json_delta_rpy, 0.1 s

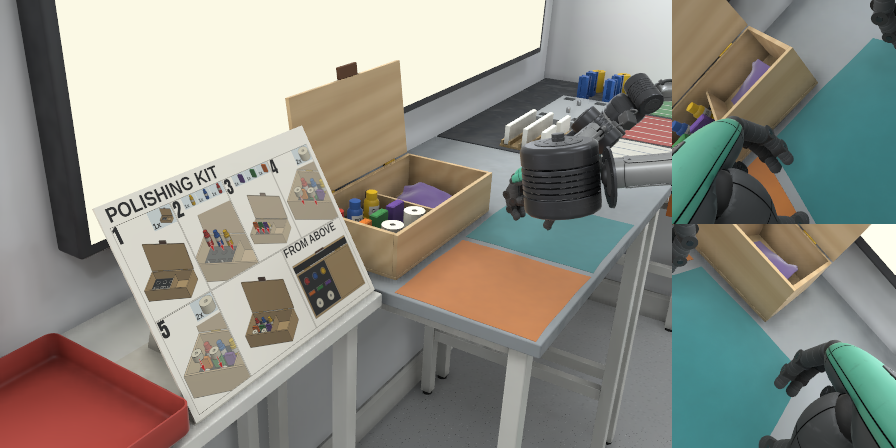R 471 -228 870, 0 -1 -100, 98 22 0, 46, tips 15 16 124, 24 78 126, 7 78 126, -10 40 66, -21 39 60. L 471 -25 869, 1 0 -100, -98 22 -1, 46, tips 15 -16 124, 24 -77 125, 6 -77 125, -10 -41 66, -22 -39 60. Base. Camera 35 1217 1439, 53 -74 -42, -81 -58 0

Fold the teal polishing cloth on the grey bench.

{"base": {"forward": -0.1, "left": -0.5, "turn_left": 0.0}}
